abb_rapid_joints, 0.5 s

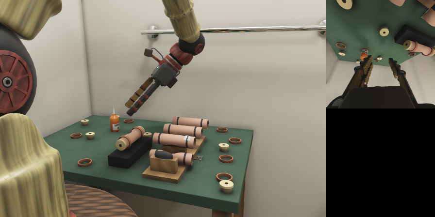R joints 26 36 25 70 40 75 43, 653 -112 108, 0 69 -73, -100 -2 -2, 54. Torso joints 149. Camera -233 -183 336, 97 -3 -26, -4 -100 -2
MoveAbsJ [26.0,36.1,24.7,70.2,39.8,75.3,42.6], vmax, fine, tool0;
g_MoveTo 54.3;
Set_torso [149.0];

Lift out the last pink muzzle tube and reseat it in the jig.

MoveAbsJ [23.1,18.1,29.2,84.6,10.1,63.6,23.7], vmax, fine, tool0;
g_MoveTo 113.1;
